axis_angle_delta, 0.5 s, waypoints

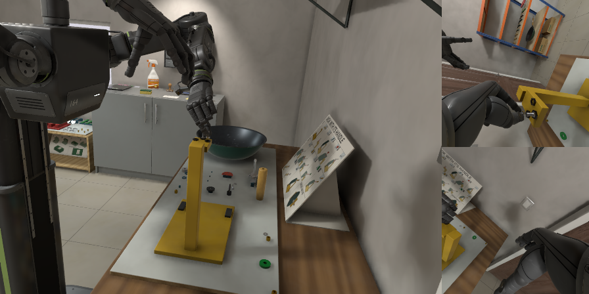R 432 -308 464, 0 0 -100, 100 0 0, 81, tips 13 -10 103, 18 89 104, 3 90 105, -11 90 102, -24 88 86. L 483 -101 315, 48 -17 -86, 14 98 -11, 0, tips 13 -33 105, 14 -46 106, 5 -36 58, -9 -34 51, -18 -34 46. Base. Camera 609 -833 538, -12 94 -33, 99 15 8

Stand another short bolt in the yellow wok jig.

right position: 0.0 0.0 0.0; rotation: -0.99 0.14 0.02 0.1
left position: 0.0 0.1 -1.0; rotation: -0.02 -0.62 0.78 0.9; thumb: 0.1 -0.6 -0.2; index: 0.1 0.6 -0.2; middle: 0.0 0.0 0.0; ring: 0.0 0.0 0.0; little: 0.0 0.0 0.0
base: 0.0 0.0 0.0
